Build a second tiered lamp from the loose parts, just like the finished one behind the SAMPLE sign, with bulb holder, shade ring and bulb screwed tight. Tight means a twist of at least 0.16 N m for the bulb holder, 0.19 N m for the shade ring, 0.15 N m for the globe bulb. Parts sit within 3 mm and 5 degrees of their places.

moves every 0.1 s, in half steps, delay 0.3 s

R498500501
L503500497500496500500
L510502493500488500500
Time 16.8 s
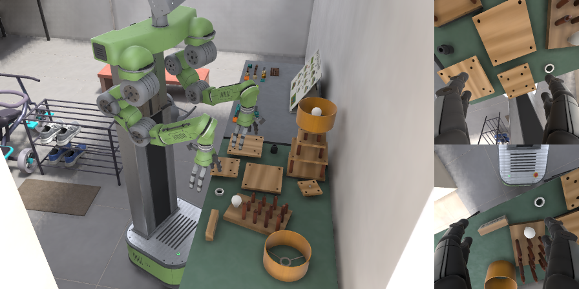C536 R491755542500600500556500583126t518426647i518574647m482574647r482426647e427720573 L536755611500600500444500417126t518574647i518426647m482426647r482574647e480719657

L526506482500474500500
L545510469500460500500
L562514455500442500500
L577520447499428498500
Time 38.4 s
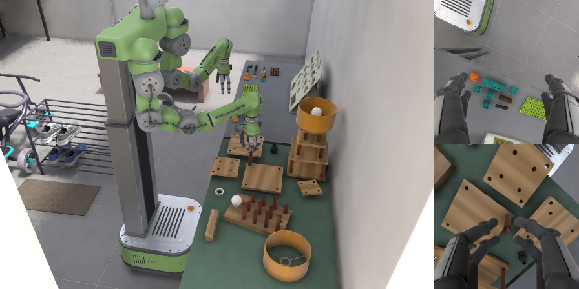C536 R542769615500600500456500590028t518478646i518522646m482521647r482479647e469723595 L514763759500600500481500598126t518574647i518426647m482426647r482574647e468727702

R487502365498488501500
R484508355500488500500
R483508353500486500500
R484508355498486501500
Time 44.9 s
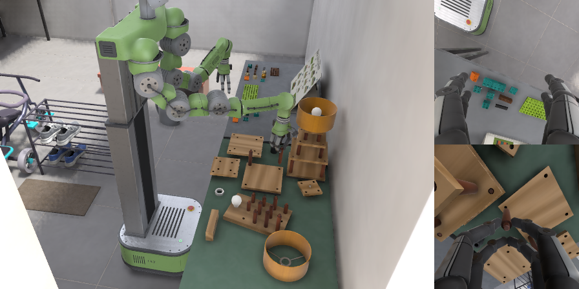C536 R578771614499600500425499434013t518486646i518515646m482507644r482494644e503702599 L514763759500600500481500598126t518574647i518426647m482426647r482574647e468727702

Rt500507497
R498500499t500506497i500491497m500499499r500501499
R499510498t500505498i500492497
R499520496m500499500
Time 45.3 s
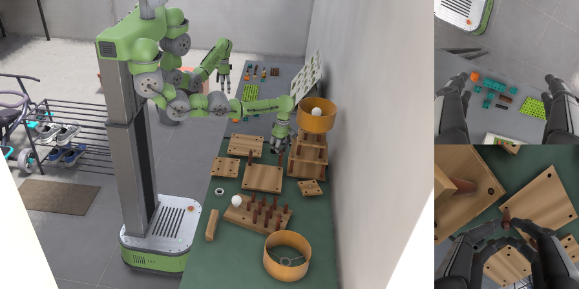C536 R578773614500600500425500434013t518485646i518515646m482507644r482493644e503703599 L514763759500600500481500598126t518574647i518426647m482426647r482574647e468727702

R499524496t500507497i500489496m500497499r500503499
R499522498t500509497i500488495m500495498r500505498
R498520499
R496516499
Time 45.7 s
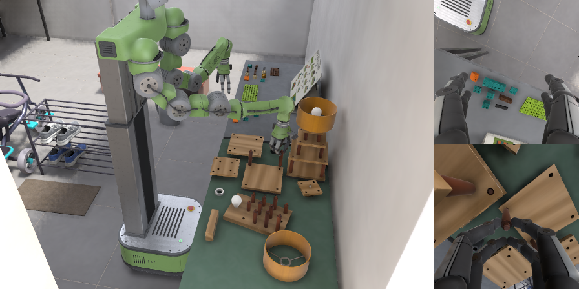C536 R579777613500600500425500434014t518485646i518514646m482507644r482493644e503704599 L514763759500600500480500598126t518574647i518426647m482426647r482574647e468727702

Ri500493498m500496499r500504499
R498500499t500494503i500508504m500507503r500493503
hold
hold
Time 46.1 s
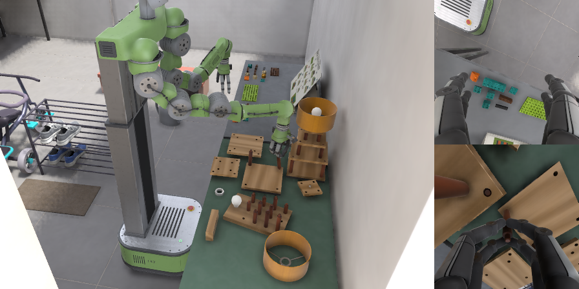C536 R579780613500600500425500434000t518492644i518506643m482507644r482494644e504705599 L514763759500600500481500598126t518574647i518426647m482426647r482574647e468727702

R499498496499496498500t500502500i500499501m500499501r500501501
R501498496499492496500t500503499i500496499m500497499r500503499
R500498494498484494500t500507498i500490497m500491497r500509497
R502498491498478494500t500501500i500499500m500499500r500501500
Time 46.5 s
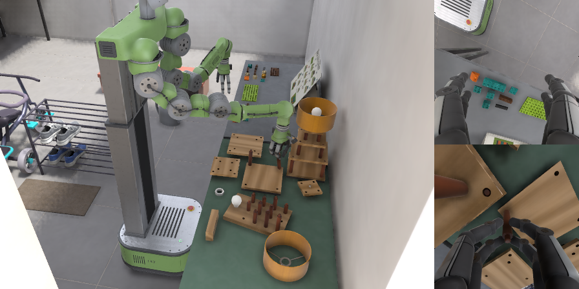C536 R579780613500600500425500434010t518487647i518513647m482513646r482488646e503705599 L514763759500600500481500598126t518574647i518426647m482426647r482574647e468727702

R502498491498474492500t500502499i500496498m500497499r500503499
R504498491497470490500t500499501i500503501m500502501r500498501
R503500489495468489500t500499501r500498501
R505498488495470489500m500502501
